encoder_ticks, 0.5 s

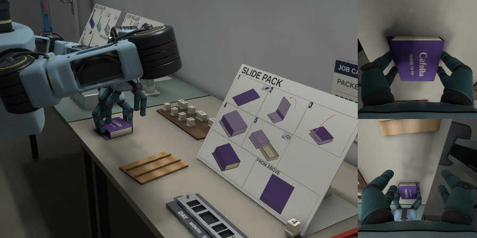R joints 105 27 -97 118 -76 76 79, 346 -4 908, -4 13 -99, -99 -17 1, 92, tips 19 -54 131, 19 55 131, -19 54 131, -19 -54 132. L joints 61 59 -74 130 74 -86 -103, 363 164 804, 2 -10 -99, 99 16 0, 82, tips 19 49 131, 19 -50 131, -19 -49 131, -19 49 131. Torso joints 603. Base. Camera 26 -1088 1337, 39 84 -37, 91 -42 0
3247,2360,940,3390,1184,2910,2946,92,19,-54,131,19,55,131,-19,54,131,-19,-54,132,2748,2720,1207,3522,2895,1064,877,82,19,49,131,19,-50,131,-19,-49,131,-19,49,131,603,0,0,2048

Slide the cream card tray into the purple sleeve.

3247,2359,940,3390,1184,2910,2946,93,19,-54,131,19,55,131,-19,54,131,-19,-55,132,2752,2720,1210,3524,2901,1059,878,102,19,59,131,19,-59,131,-19,-60,131,-19,60,131,603,0,0,2048
